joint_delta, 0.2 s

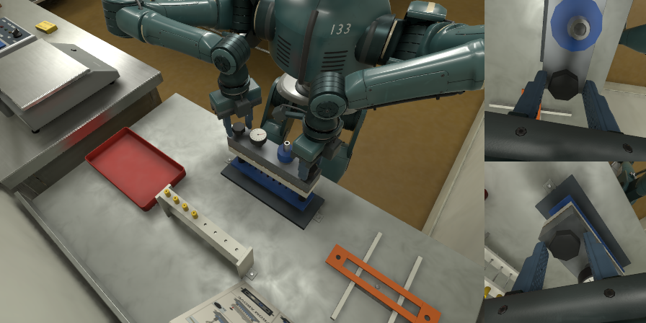R joints 107 37 -94 126 -75 87 -146, 325 -97 197, 0 1 -100, -81 58 0, 44. L joints 131 31 -122 120 -62 67 149, 362 108 197, 0 -1 -100, -97 26 0, 45. Torso joints 364. Base. Camera 741 172 730, -49 -32 -81, -47 88 -6

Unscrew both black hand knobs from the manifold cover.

R518497480499508489632500 L483513518503482512375500 B500500500
